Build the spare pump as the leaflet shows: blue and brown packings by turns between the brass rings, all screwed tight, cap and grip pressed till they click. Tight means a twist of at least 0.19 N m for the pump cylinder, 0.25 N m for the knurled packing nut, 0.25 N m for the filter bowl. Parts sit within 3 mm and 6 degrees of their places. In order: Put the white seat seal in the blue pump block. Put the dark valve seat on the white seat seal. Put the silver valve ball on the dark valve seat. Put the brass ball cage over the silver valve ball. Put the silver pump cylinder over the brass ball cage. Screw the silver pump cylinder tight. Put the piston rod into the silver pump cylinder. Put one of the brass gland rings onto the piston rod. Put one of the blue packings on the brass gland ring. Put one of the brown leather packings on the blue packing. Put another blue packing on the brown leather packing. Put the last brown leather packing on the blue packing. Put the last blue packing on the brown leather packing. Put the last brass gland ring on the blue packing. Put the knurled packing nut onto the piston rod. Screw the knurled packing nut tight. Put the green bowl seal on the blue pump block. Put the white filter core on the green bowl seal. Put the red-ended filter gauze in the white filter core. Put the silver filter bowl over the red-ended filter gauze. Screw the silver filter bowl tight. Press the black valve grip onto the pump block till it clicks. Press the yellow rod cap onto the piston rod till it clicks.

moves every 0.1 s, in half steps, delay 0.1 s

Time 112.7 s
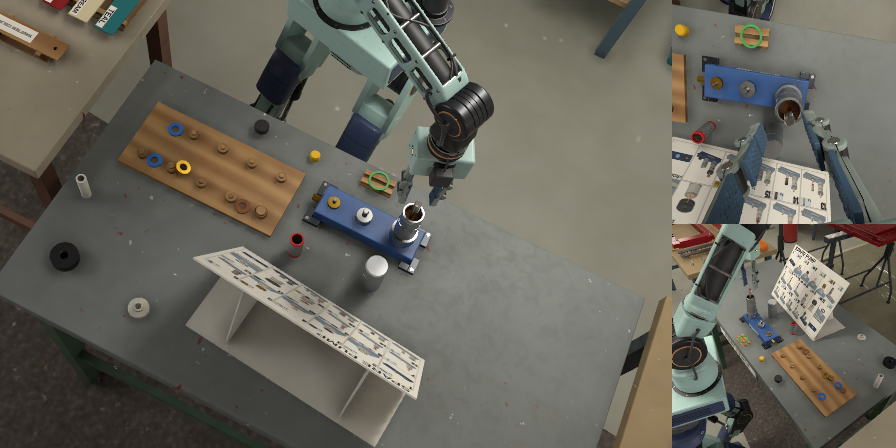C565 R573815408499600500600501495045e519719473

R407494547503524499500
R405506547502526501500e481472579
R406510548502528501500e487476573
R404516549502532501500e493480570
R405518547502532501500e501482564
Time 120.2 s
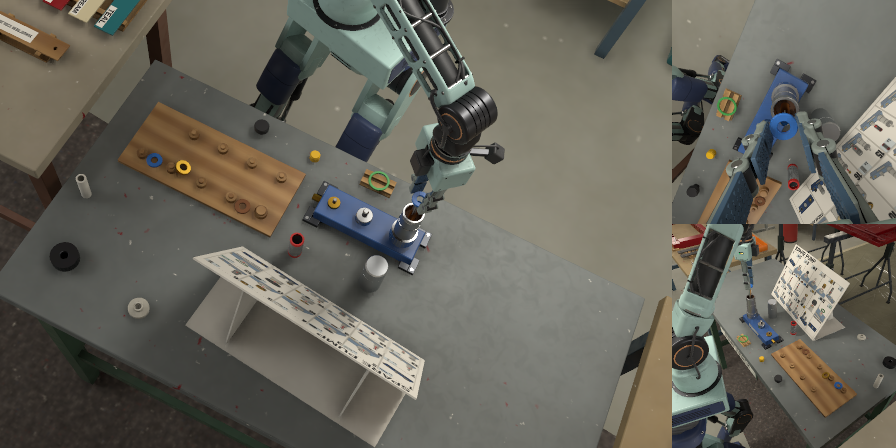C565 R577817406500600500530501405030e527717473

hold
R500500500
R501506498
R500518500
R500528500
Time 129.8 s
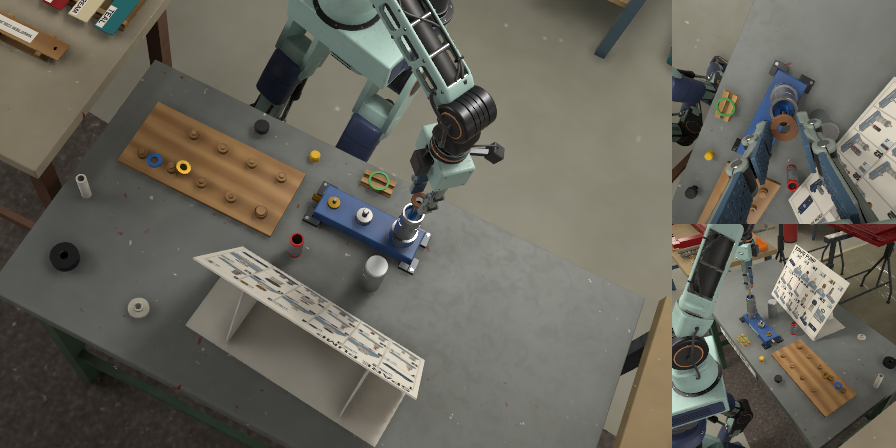C565 R577817406500600500530500404031e527717473

R500540500
R500540500
R500536500500500500500
R500526500
R500518500
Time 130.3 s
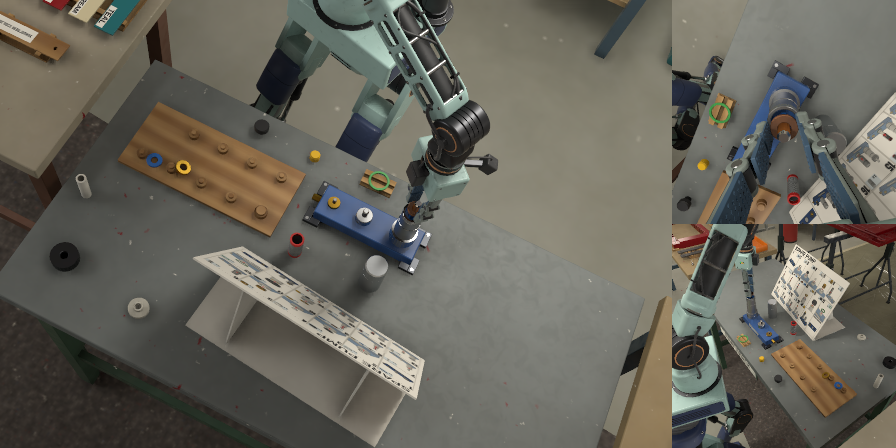C565 R577828406500600500530500404031e527720469

R500508500
hold
R500500500
hold
R500500500500500500514
R500500500500500500510
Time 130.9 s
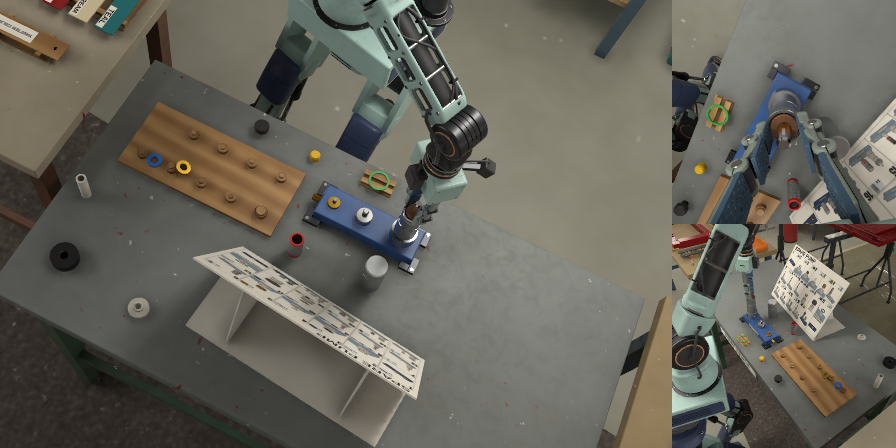C565 R577830406500600500530500404031e527721468

hold
hold
R500498500
R500484500
R500464500e496492511
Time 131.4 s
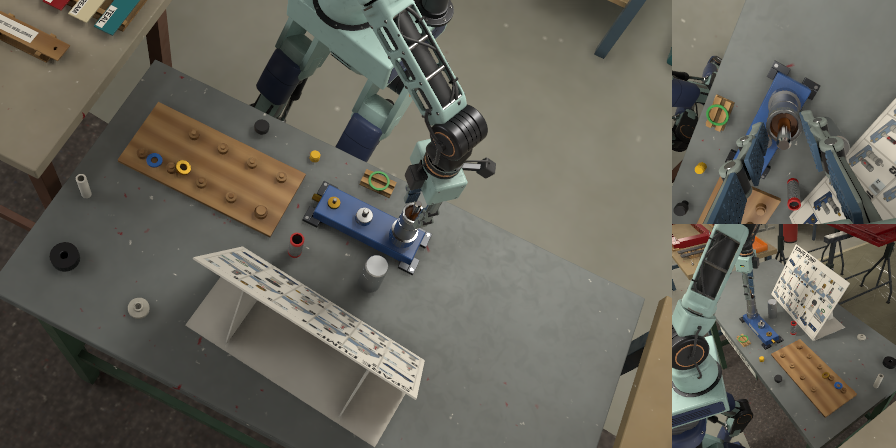C565 R577830407500600500530500404041e527721468

R495442502
R486426504500502500500
R454436516500506500500
R421462527502508501500
R402484532503510499500e472476562
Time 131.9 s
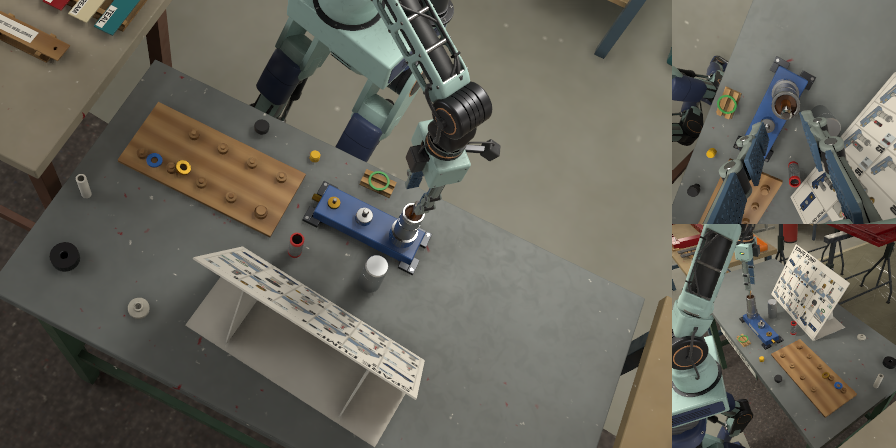C565 R572815408500600499528499404041e526715477

R397496532503512499505e474480559
R397504532502512501500e483482555
R400508531502514501500e488486550
R399512533502516501500e491488545
R399516533502516501500e492490539
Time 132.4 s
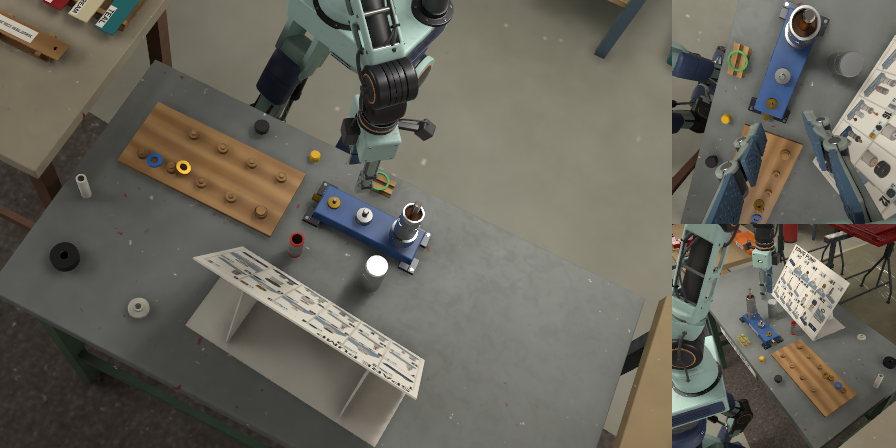C565 R545813416501600500517500401046e520709494

R400518531502516501500e489494533
R400518531499516502500e486498529
R400520531499516502503
R402522532502516501500
R400526531502518501500
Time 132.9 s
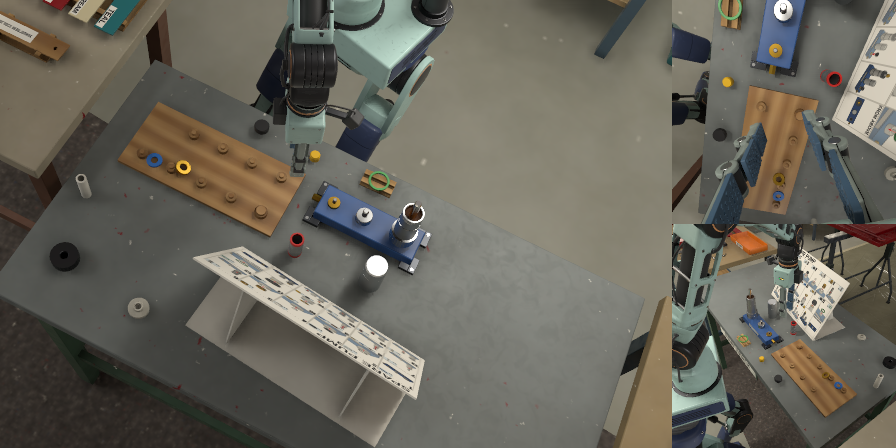C565 R517818425500600499502499400046e517707503

R401528529500518500497
R401530529499518502500
R403532530501516503500e457516511
R404536529501516503500
R404538529499516502500
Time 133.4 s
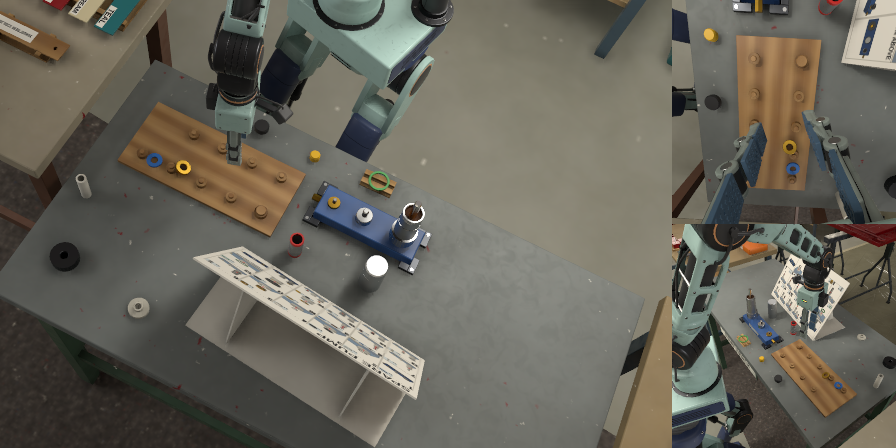C565 R489826433500600500485500401046e507710506

R405542530500516500500
R408546529500514500500
R413552525499512502500e445536504
R416560524499512502500
R428568522499512502500
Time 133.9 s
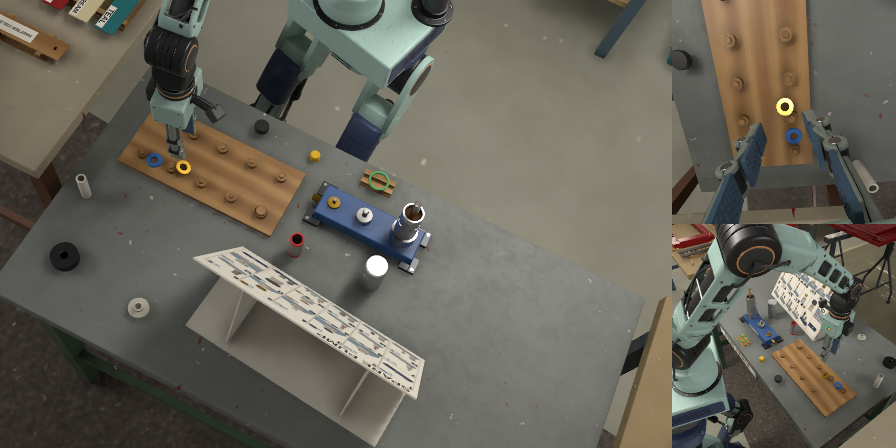C565 R464839441501600500472500404046e493719507

R443572516499510502500
R465562510
R485542503501502503500
R497520501
hold
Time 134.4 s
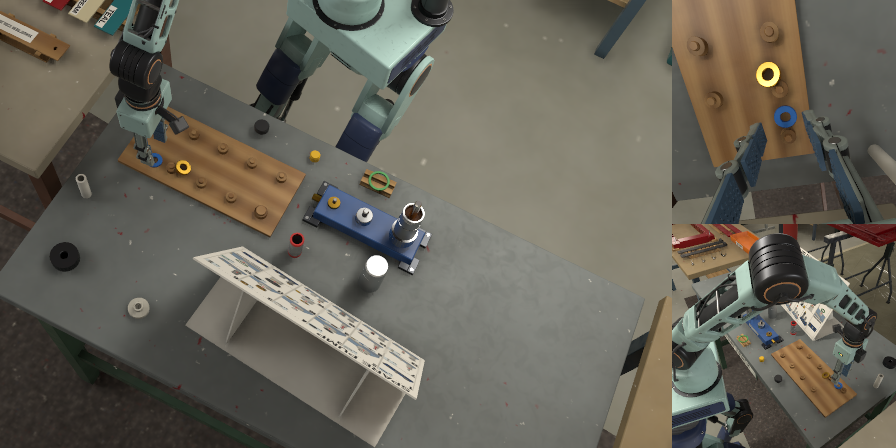C565 R450855445501600500465501406046e482729505

R502500501
hold
R500502500
R497512501
R497524501
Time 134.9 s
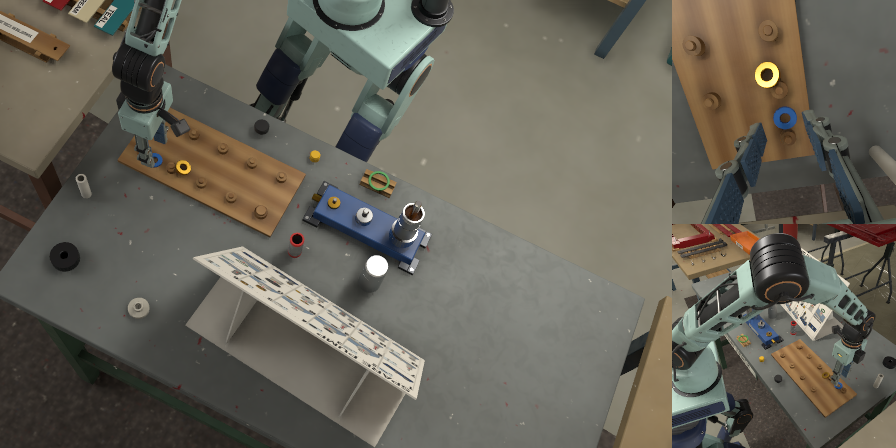C565 R450856445500600500465500406046e482729504

R497536501e480520498
R497542501
R497534501497502501500
R498522499
R499510502500500500500
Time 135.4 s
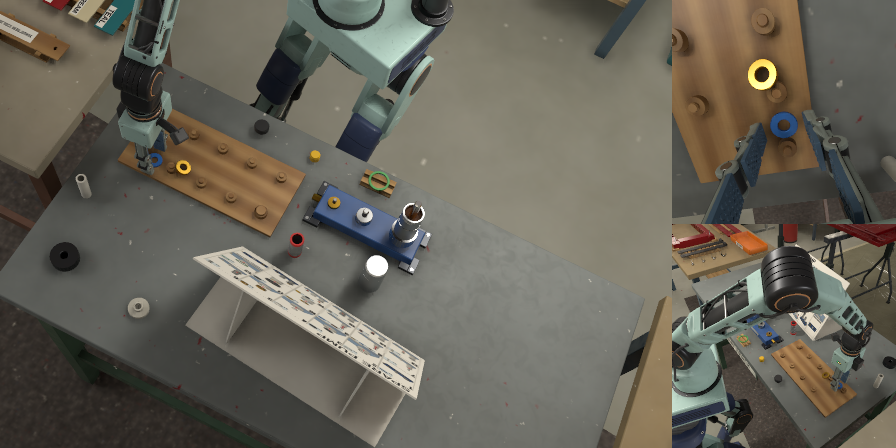C565 R449865445500600500464500407046e478734503

hold
hold
hold
R499502502500500500476
hold
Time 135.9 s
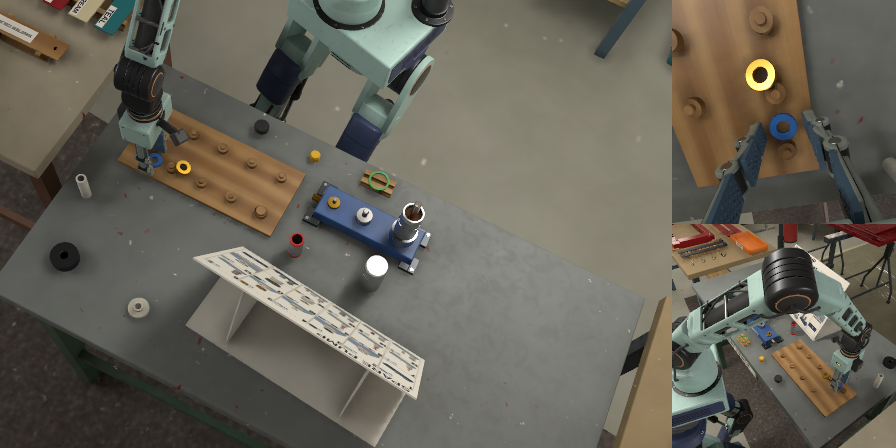C565 R449866445500600499464499407045e477734503

R500500500
hold
hold
hold
R500498500
R500484500
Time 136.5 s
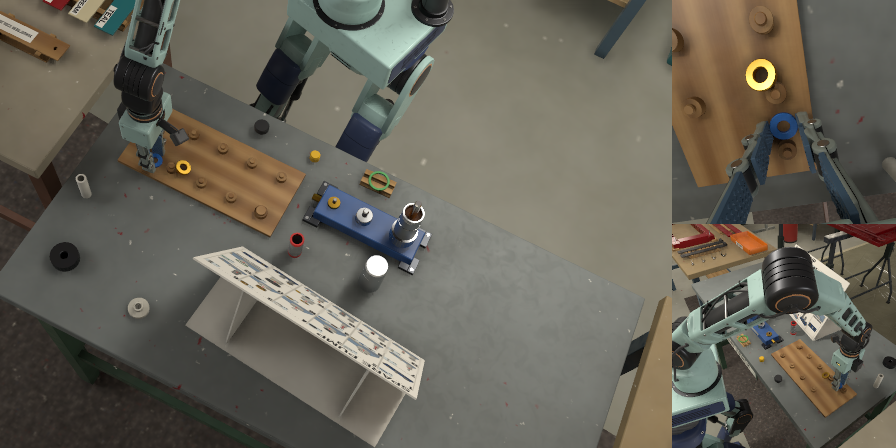C565 R449866445500600499464499407031e477734503

R503462499500498500500
R515434497500496500500
R529412493503492499500
R547406485503490499500e549450518
R566416480501488498500
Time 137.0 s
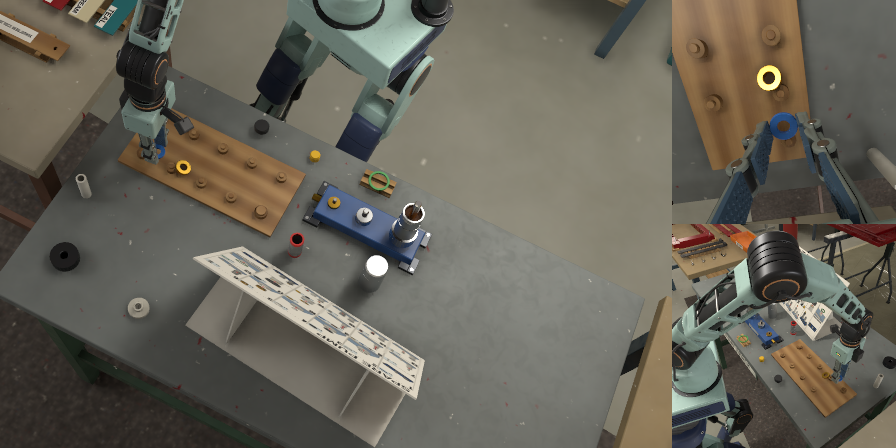C565 R454850444499600500469499405031e487724507

R579428478501488498500
R587438475501488498500
R592446471501486498500
R595452470501484498500e548472500
R600458469501484498500e545478498
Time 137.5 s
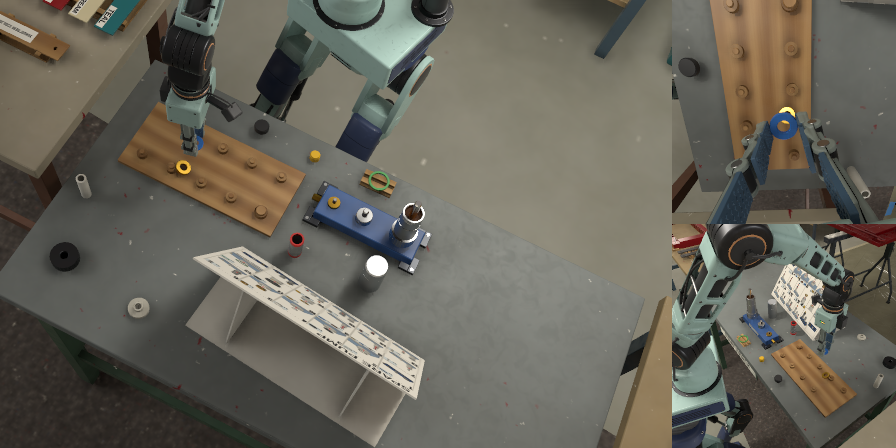C565 R474833438499600500479499402031e500714507

R602462470501484498500e544480495
R601466467501482498500e542482491
R600470469501482498500e535486490
R603474468498482499500e532490488
R605476467498482499500
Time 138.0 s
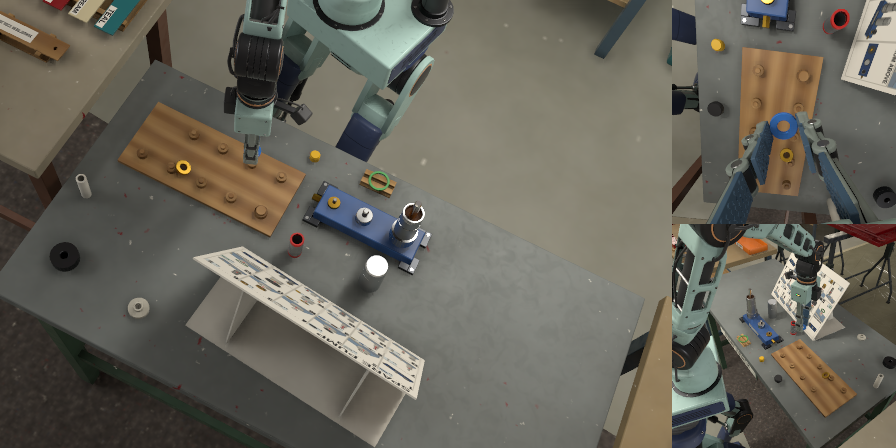C565 R504822428499600500497500400031e514708505

R604478466501484498500
R604480466501484498500
R604484466498484499500
R605484467498484499500e506508464
R604488466501484498500
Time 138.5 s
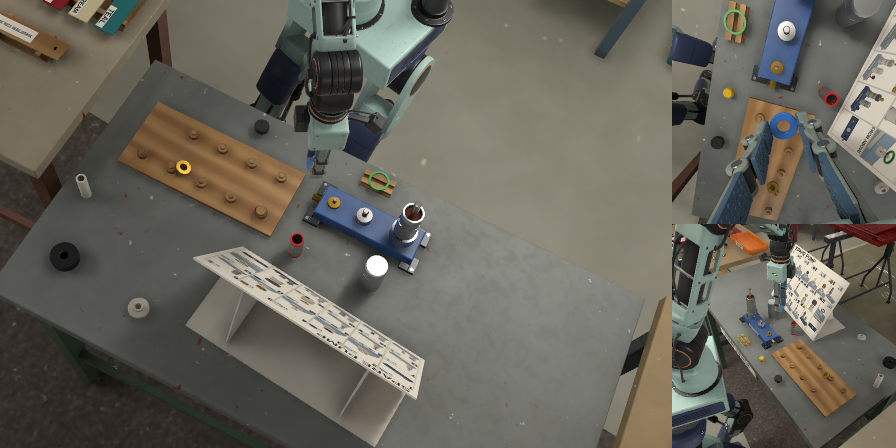C565 R531816420499600499511500401031e520707499

R602490465499484497500
R604492466498486499500
R605494467498488499500
R602500465498490499500e517524436
R598506468498490499500e517528436
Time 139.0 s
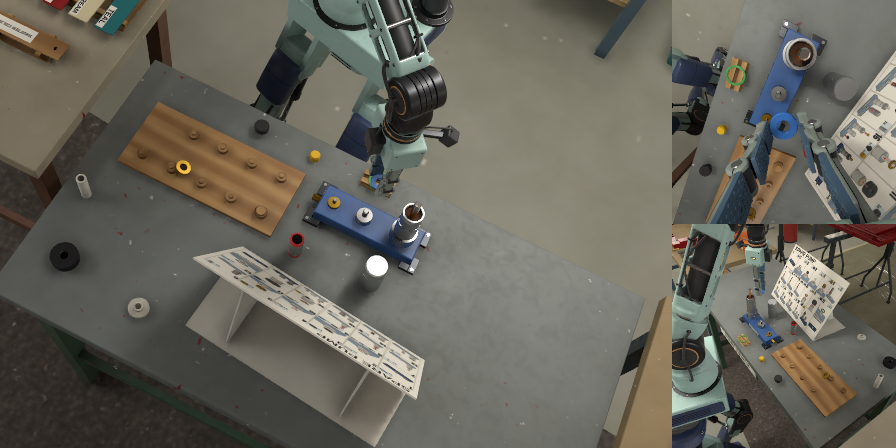C565 R560814412499600500524500403031e523712485

R572512478
R545514486498496499500
R520508493
hold
hold
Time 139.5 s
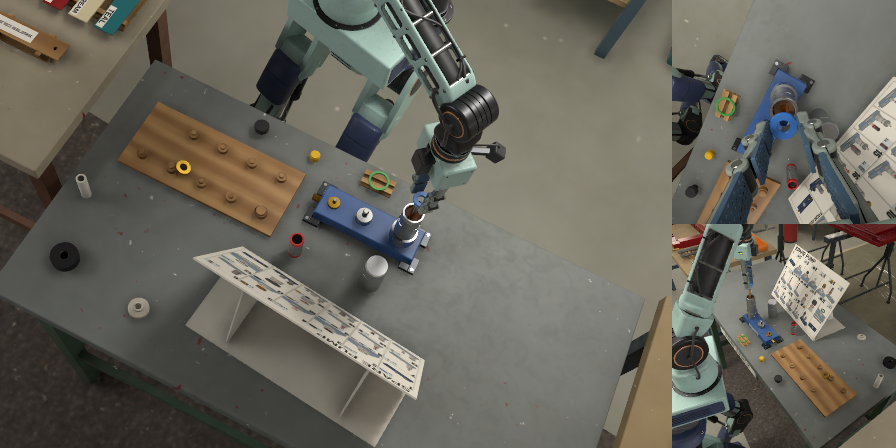C565 R577816406499600499530500404031e527717473

hold
hold
hold
R497512501501500498500
R496524500
R497534498
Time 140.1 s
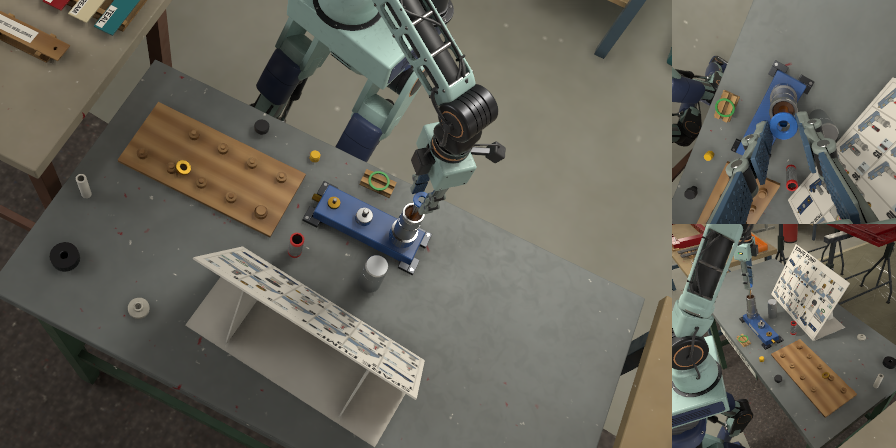C565 R577817406500600499530499404031e527717473

R500538500
R500540500
R500536500
R500528500
R500518500
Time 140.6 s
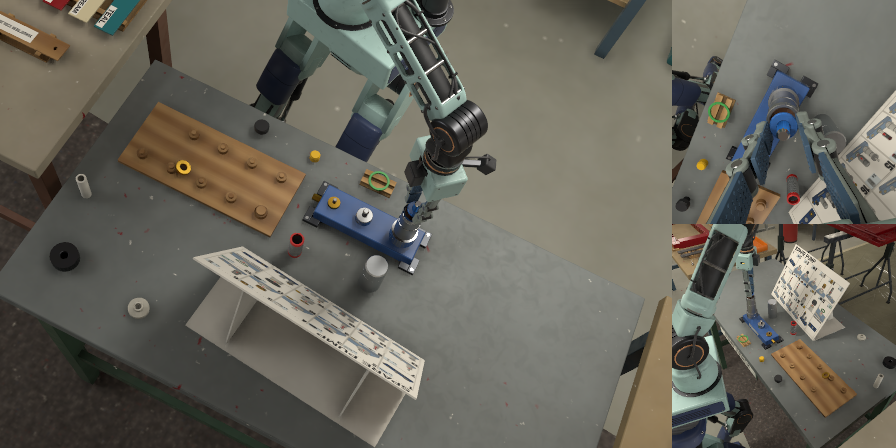C565 R576828406500600500530500404031e527720469

R500508500
hold
R500500500
hold
R500500500500500500514
R500500500500500500510
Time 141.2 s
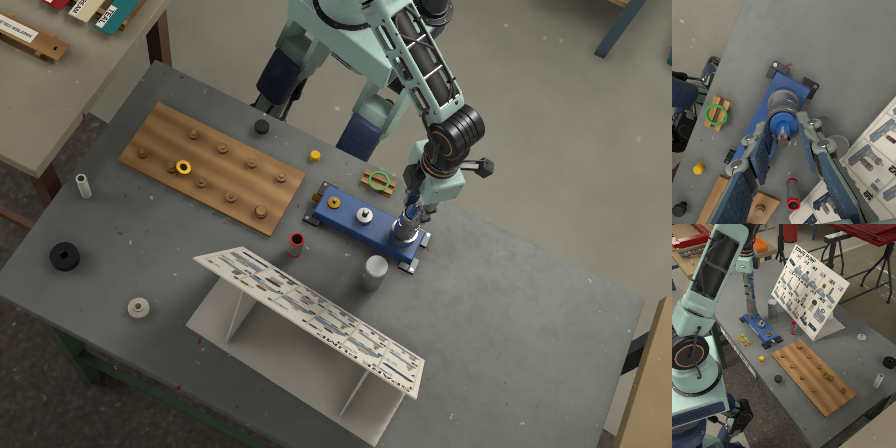C565 R576830406500600499530499404031e527720469

hold
hold
R500498500
R500484500e495498504
R498464499e495492513
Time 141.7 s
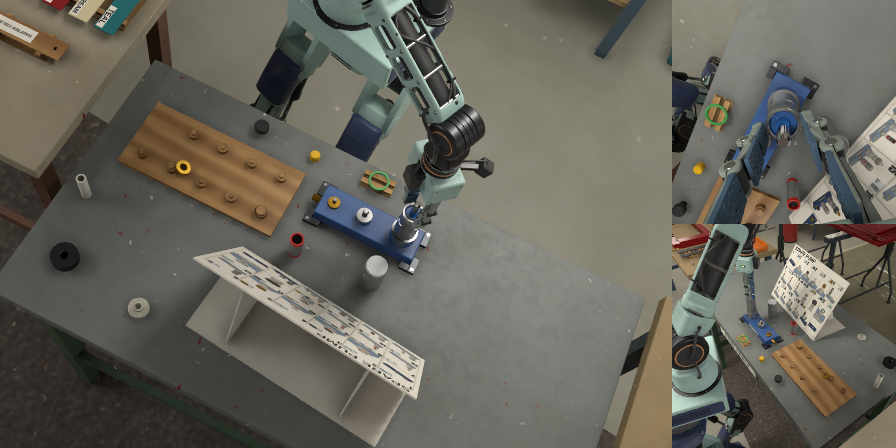C565 R576829406500600500530499404041e527720469

R495438502e499482527
R485426506501502503500e500474537
R451440518500502504500e492470551
R415468528502504505505
R396490534501506507500
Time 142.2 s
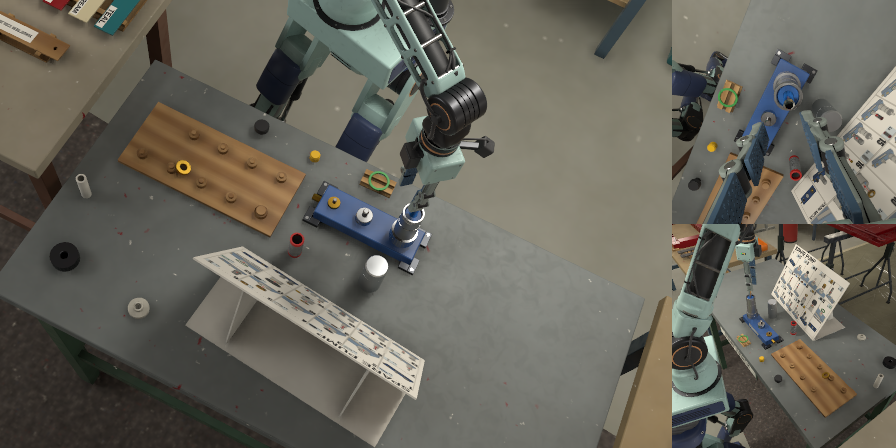C565 R566814410498600499528500404041e524713481

R397504536501506507500
R397514536501508510497e492482551
R398518535500508512500e494486543
R397522536500508512500
R400522536500508512500
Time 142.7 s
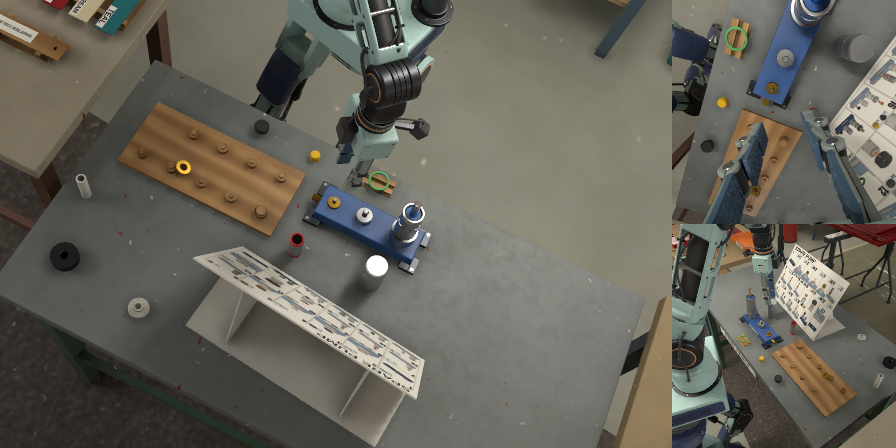C565 R537817419490599499521501402043e523708496

R398526535499508513500
R398530535499508513500
R398532535498510512500e489498515
R401534534498510512503e484502512
R404538533498508512500
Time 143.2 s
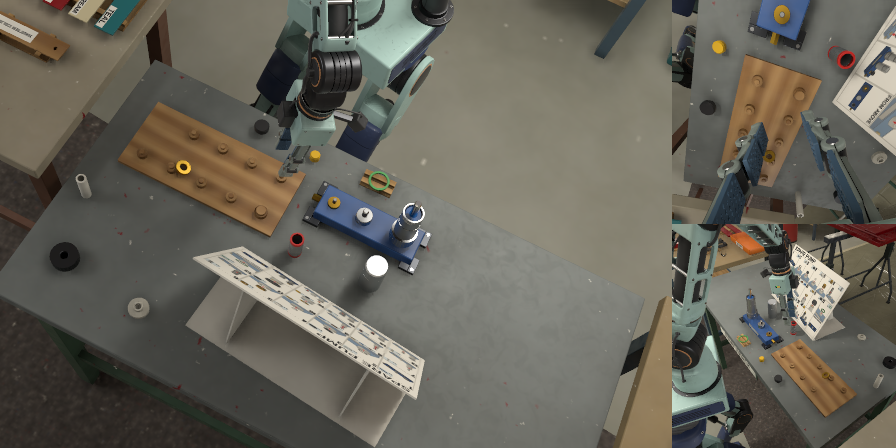C565 R512824427480598498513501401043e522706501

R406540532498508512500
R405544531498508512500
R407548531499508511500
R410554530497506510500
R414560527497506510500
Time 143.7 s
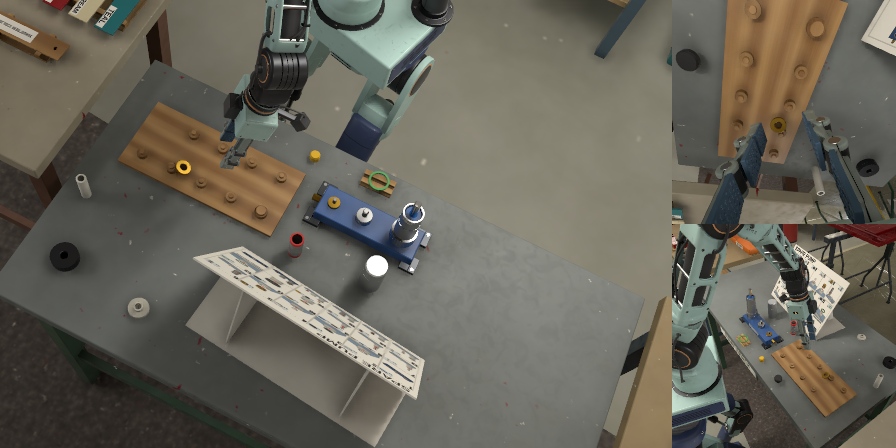C565 R486837436470595499506501400046e516708501

R426568522497506510500e448530473
R436574519497504510500
R461562512
R485542503498502503500
R497522498
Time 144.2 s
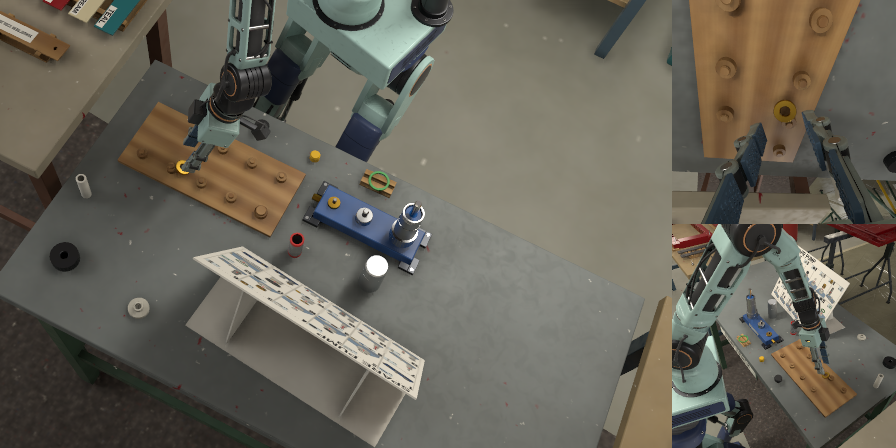C565 R470854441465593498502499400046e503716494

hold
hold
hold
R496508500499500502500
R489520499
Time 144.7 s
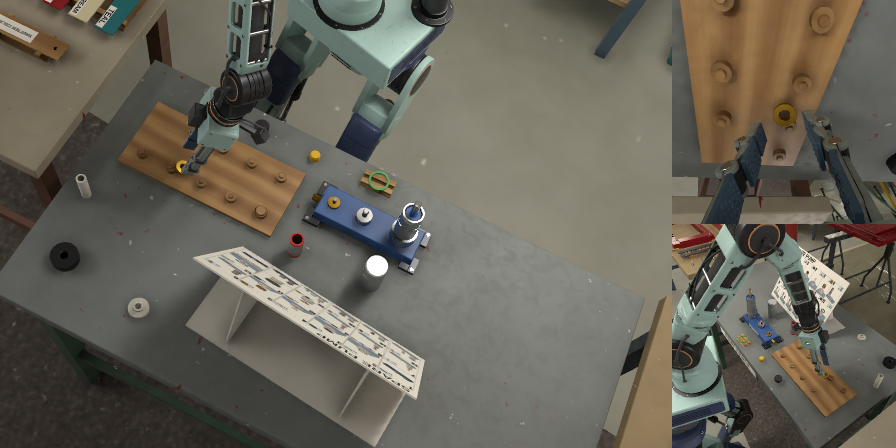C565 R469856441464593498502499400046e502718491

R488532498498498503500
R489536496
R492528498
R496518500497500501500
R500508500
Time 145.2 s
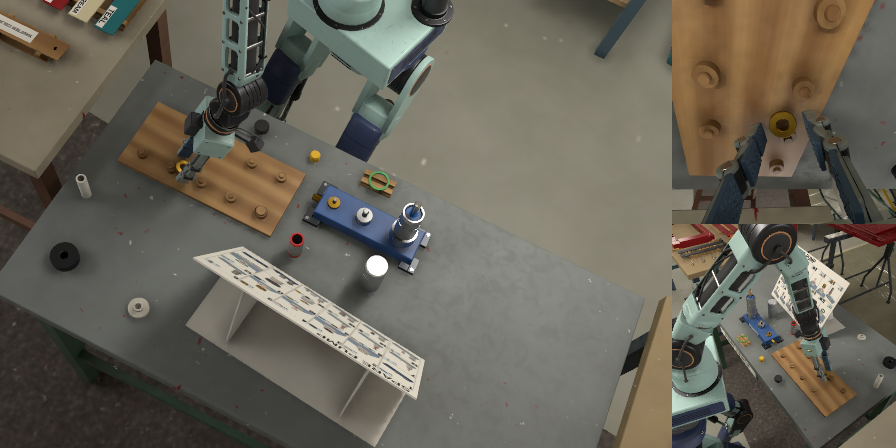C565 R467864441462592497502498400046e499722486

R502502501
hold
hold
R500500500500500500476
hold
hold
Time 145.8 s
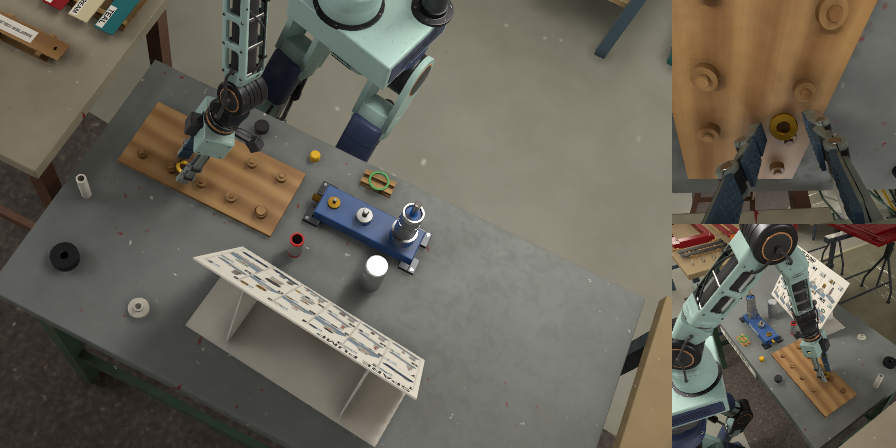C565 R467865441462592496503497400044e499722486

hold
hold
hold
R500498500
R504486500
R511466501
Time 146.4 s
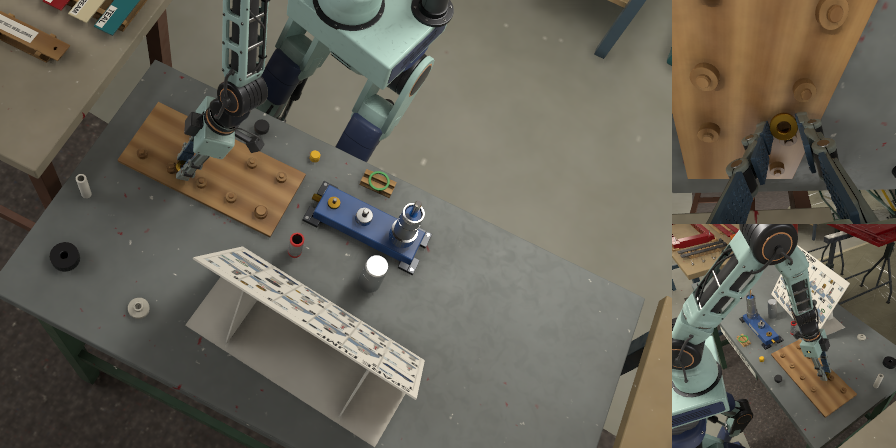C565 R467864441462592496503497400031e499722487

R517438498502498497500e529464539
R525416493503498495500e539456554
R539408488504496493500e547456551
R556414481504494493500e551462544
R570424477505494491500
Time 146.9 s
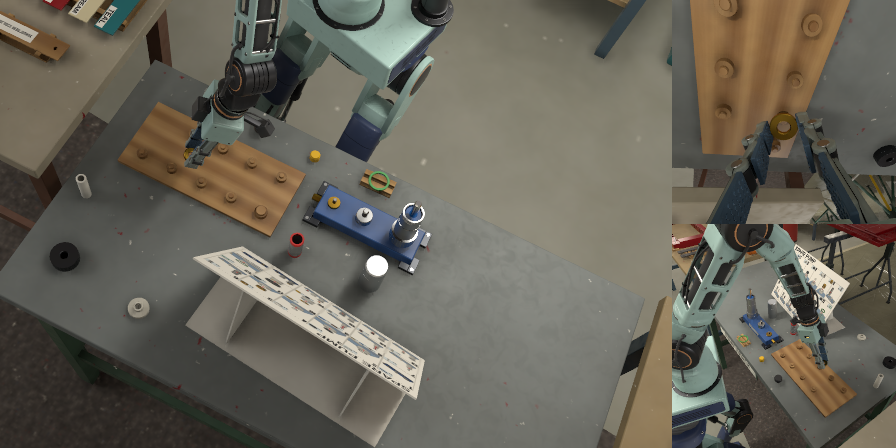C565 R473847439464593496504498400031e508713497

R581432474504494489500
R586442473504494489500
R590450470504494489500
R593456469504492489500
R595460469504492489500
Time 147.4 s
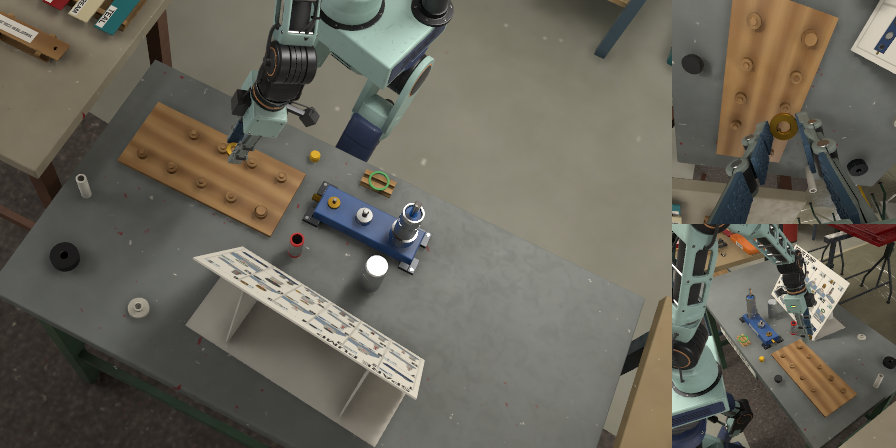C565 R495829433473596497510500401031e521706503

R599464466502492488500e508498493
R599468466502492488500e500502488
R599472466502492488500
R601476467502492488500
R604480466502492488500
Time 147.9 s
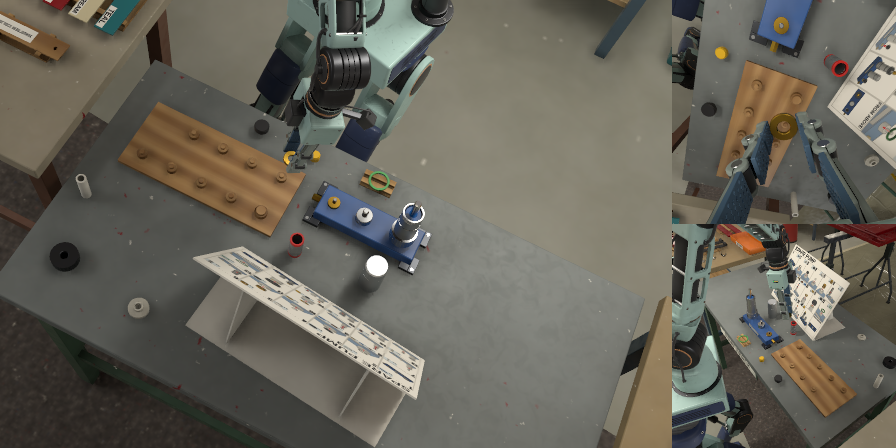C565 R521819424483598498518501402031e525705501

R602482465502492488500
R602484465501492489500
R602486465500492488500e493518455
R601490467500494488500e493522450
R599494466500494491500e502524444
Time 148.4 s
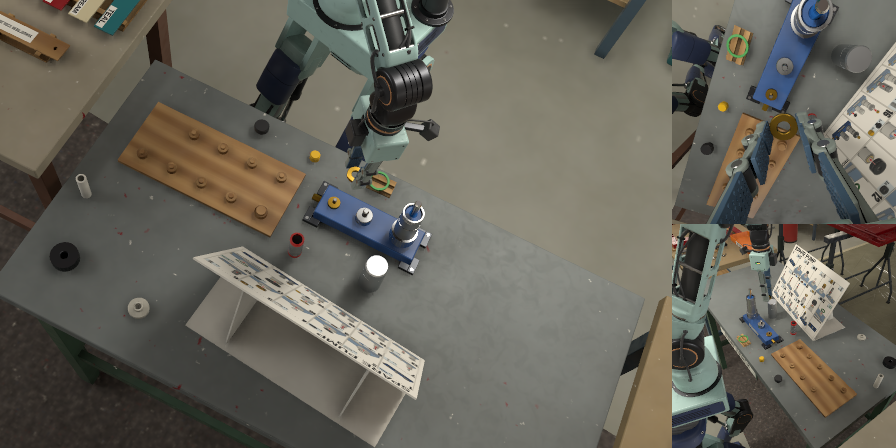C565 R550814415493600499525501403031e524709491

R599500466499494493500e510526441
R595504469499496493500
R567510478499498493500
R540514486
R517510494
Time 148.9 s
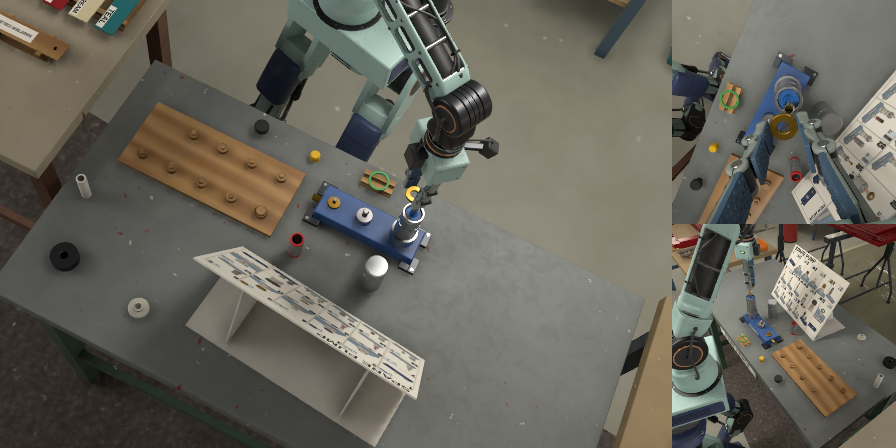C565 R574815407499600500529501404031e527716476

hold
hold
R498500499500498500500
hold
R500500500
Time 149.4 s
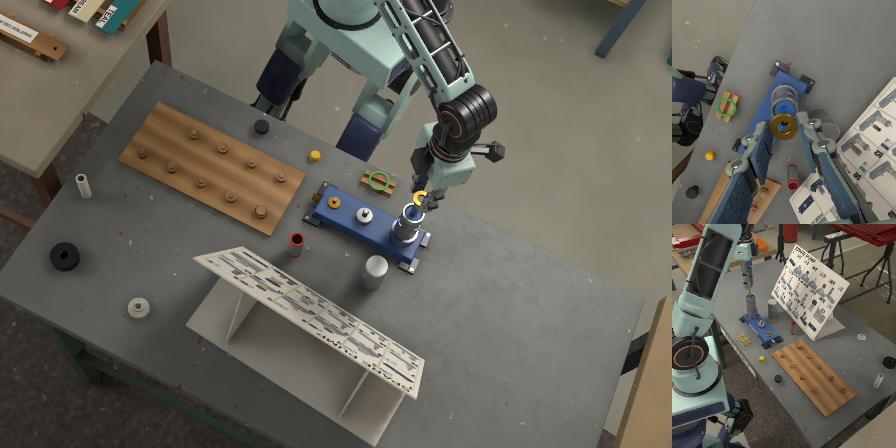C565 R577816407500600500530500405031e527717474

R499502502
R500510500
R499522497
R501534498
R500538500
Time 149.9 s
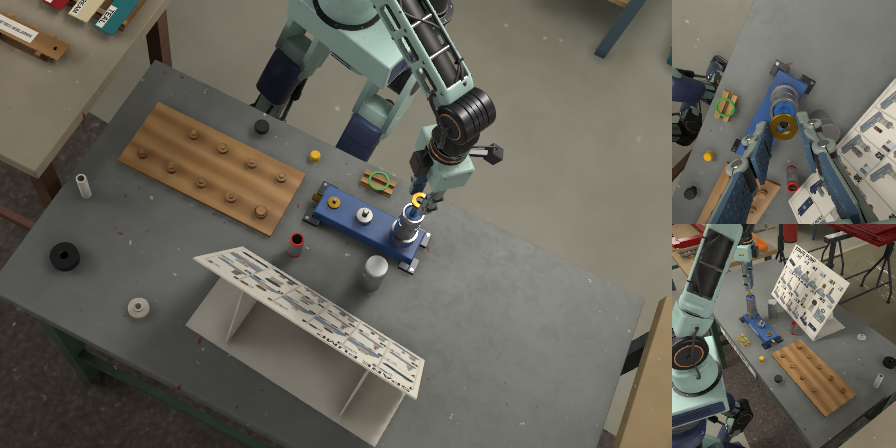C565 R576819406500600500530500405031e527717473

R500538500
R500536500
R500528500
R500518500e495508493
R500508500e494504494
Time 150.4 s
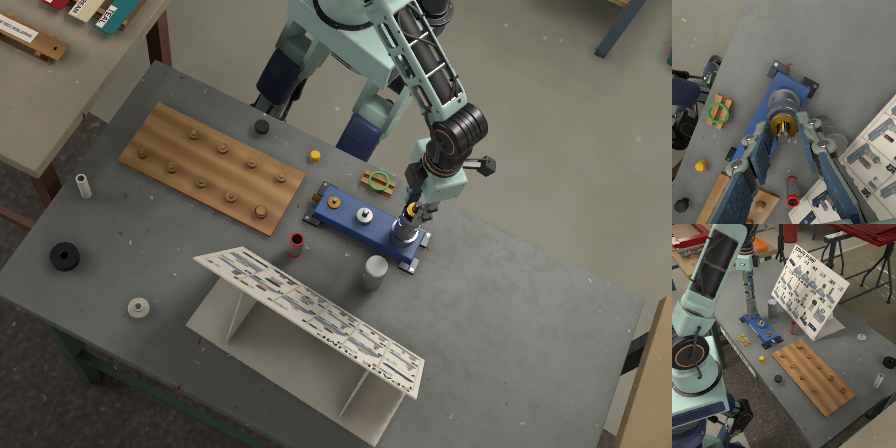C565 R577828406500600500530500405031e527720469

Re497500498
hold
hold
R500500500500500500514
R500500500500500500510
